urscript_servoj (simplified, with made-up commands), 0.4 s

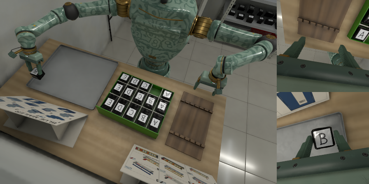R joints 99 62 -80 54 -117 85 -34, 631 -576 121, 38 0 -93, 1 -100 1, 56. L joints 147 75 -123 121 -114 114 6, 415 360 180, 0 1 -100, 0 -100 -1, 89. Torso joints 227. Base. Camera 939 156 880, -47 -14 -87, -37 93 4
right: servoj([1.7218, 1.0864, -1.3912, 0.9470, -2.0434, 1.4901, -0.5996])
right: rq_move(126)
left: servoj([2.5611, 1.3067, -2.1398, 2.1169, -1.9858, 1.9960, 0.1036])
left: rq_move(49)
set_torso([0.227])
set_base([0.000, 0.000, 0.0000])

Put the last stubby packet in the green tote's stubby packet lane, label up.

right: servoj([1.6965, 1.2065, -1.3896, 1.4692, -2.1610, 1.5145, -0.1849])
right: rq_move(133)
left: servoj([2.5618, 1.3073, -2.1396, 2.1178, -1.9862, 1.9965, 0.1037])
set_base([0.000, 0.000, 0.0002])
